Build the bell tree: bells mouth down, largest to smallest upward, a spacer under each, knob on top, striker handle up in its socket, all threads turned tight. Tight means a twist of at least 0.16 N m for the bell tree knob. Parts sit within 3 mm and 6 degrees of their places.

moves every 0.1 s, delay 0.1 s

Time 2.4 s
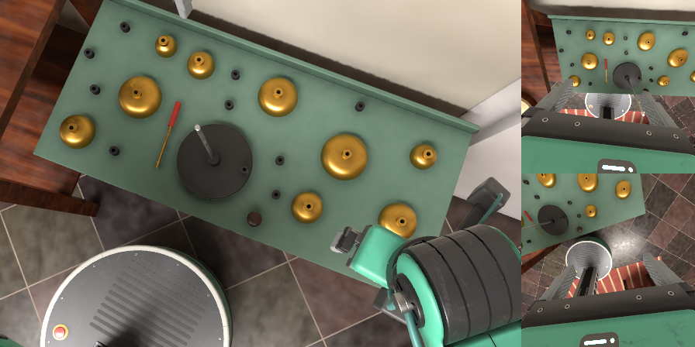C582 R533643241501600500587499451110e555604152 L458661337500600499587500451110e367619317

R498481500e500480503 L498481499e502482501
R498485500e501481502 L498485499e501484501
R498491499e501488502 L498491500e502490501
hold
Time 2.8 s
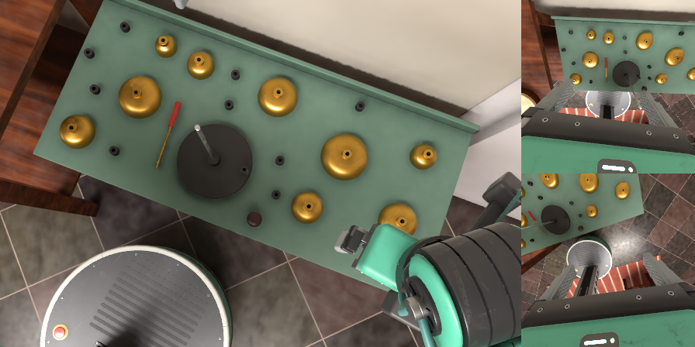C582 R532636241501600500587499451110e556596152 L458654336500600499587500451110e367611317

hold
hold
hold
hold
B500499501
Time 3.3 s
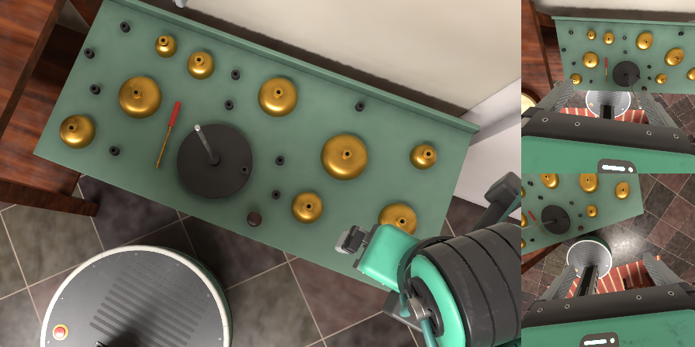C582 R533636241501600500587499451110e556595152 L458654337500600499587500451110e367610317

B500491508
B501479520
B502466532
B503455542
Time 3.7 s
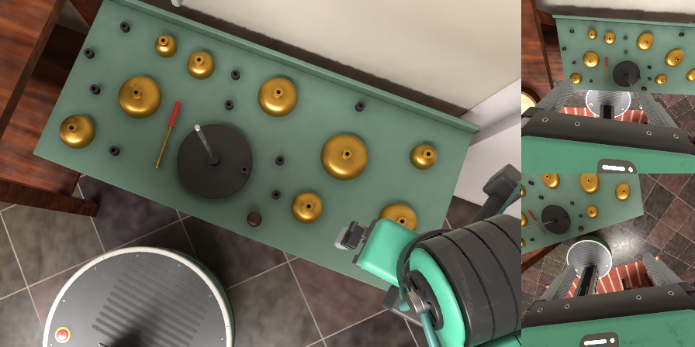C582 R533635243501600500589499454110e560595154 L456654337500600499588500453110e367610315

B504446550
B505440557
B506436560
B506436561
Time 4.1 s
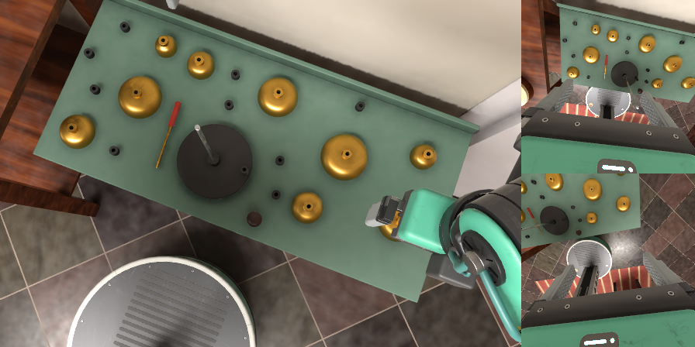C582 R543635252501600500594499466110e581595168 L454653334500600499594500466110e368610300

B506438559
B505444553
B504451546
B502463536
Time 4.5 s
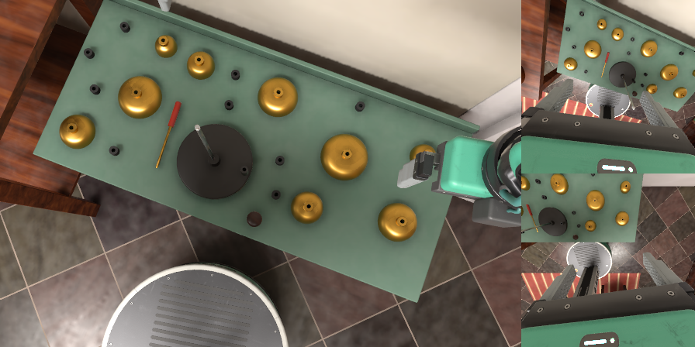C582 R553636265500600500599500483110e604595189 L451654331500600499598500483110e371610282

B501475524
B500487512
hold
hold
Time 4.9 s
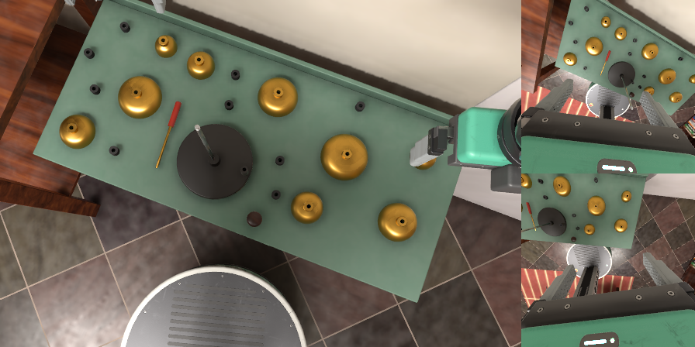C582 R556635271500600500600500491110e612594199 L449654329500600499600500490110e373610274

hold
hold
hold
hold
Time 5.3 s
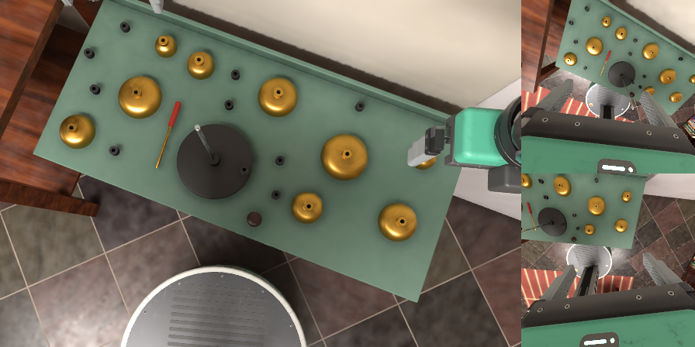C582 R555635271501600500600499491110e613595199 L449654329500600499600500490110e373610274

hold
hold
L494508501500500500460
L490519504501500500460
